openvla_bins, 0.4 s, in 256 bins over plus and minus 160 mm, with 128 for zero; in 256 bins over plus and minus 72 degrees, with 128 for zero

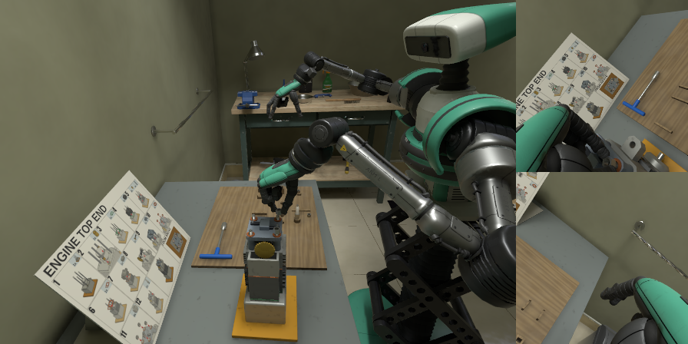R 106 -220 1166, 3 90 43, -100 1 5, 96, tips 15 -13 123, 23 104 125, 6 106 125, -10 40 66, -22 39 59. L 47 81 674, 4 90 44, 90 16 -41, 1, tips 15 -36 125, 16 -59 126, 7 -44 64, -10 -42 57, -22 -41 52. Base. Camera 646, -4 -90 -44

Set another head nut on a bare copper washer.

128 128 128 128 128 128 255 128 128 128 128 128 128 128 128 128 128 128 128 128 128 128 126 131 129 128 128 128 0 128 128 128 128 128 128 128 128 128 128 128 128 128 128 128 128 128 128
